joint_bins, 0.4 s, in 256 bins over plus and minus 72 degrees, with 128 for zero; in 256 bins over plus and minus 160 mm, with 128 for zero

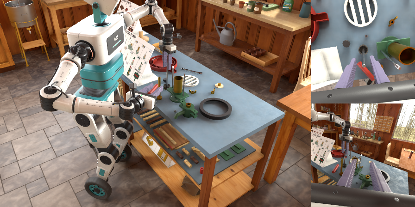R joints 65 81 -75 99 -10 62 -96, 444 -219 337, 16 98 -14, 99 -16 0, 40. L joints 109 70 -115 127 -89 80 107, 352 293 173, 0 0 -100, 78 -62 0, 40. Torso joints 385. Base. Camera 785 -1251 1037, -26 77 -59, 95 31 -1

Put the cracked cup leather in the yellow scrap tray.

128 128 128 128 128 128 128 79 140 132 133 123 147 138 90 140 127 128 128 128
